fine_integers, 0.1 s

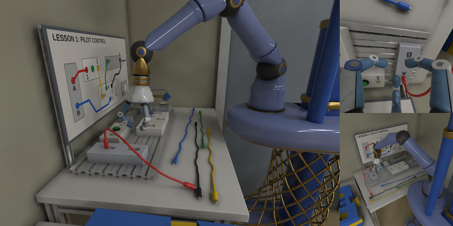R 559 257 117, 6 12 -99, 39 91 14, 41, tips 0 -28 133, 25 14 132, -24 14 133. Base. Camera 375 848 378, 12 -94 -32, -99 -12 -1
55853,25709,11711,6165,30396,2073,4062,0,-2831,13256,2472,1432,13239,-2433,1395,13266,0,0,0

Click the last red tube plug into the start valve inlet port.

49827,28010,12174,9648,29737,757,4084,0,-2826,13256,2487,1432,13236,-2420,1420,13243,12,-2,-1
